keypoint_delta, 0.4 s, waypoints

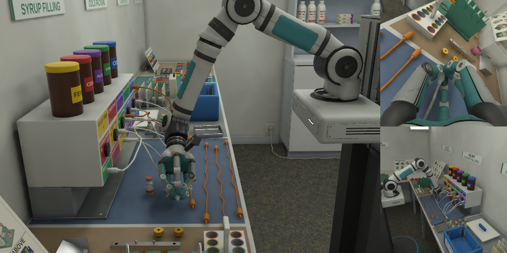R -43 510 923, 4 49 -87, -96 27 11, 7, tips 0 -9 146, 11 -4 142, 6 6 145, -9 15 145, -16 -6 145. Base. Camera 1375, -1 33 94, 100 2 0

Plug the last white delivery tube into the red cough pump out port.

R500496499493502500506498498t500516489i486505490m486483484r511481487l520508487 B500500500
